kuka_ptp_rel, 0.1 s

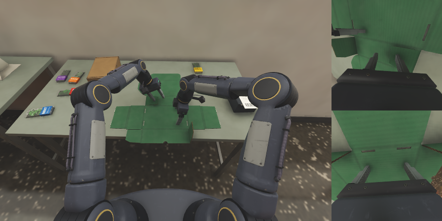R joints 1 52 23 81 -34 57 -56, 542 -64 816, 0 17 -98, -100 -1 0, 100. L joints -4 66 10 45 -4 69 9, 656 45 836, 0 -43 -91, 0 91 -43, 50. Torso joints 432. Base. Head 0 50. Camera 49 0 1442, 64 0 -77, 0 -100 0

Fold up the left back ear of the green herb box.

R: GRIP(99.9)
L: PTP_REL {A1 0.01, A2 -1.29, A3 0.04, A4 -0.61, A5 0.11, A6 1.88, A7 0.05}
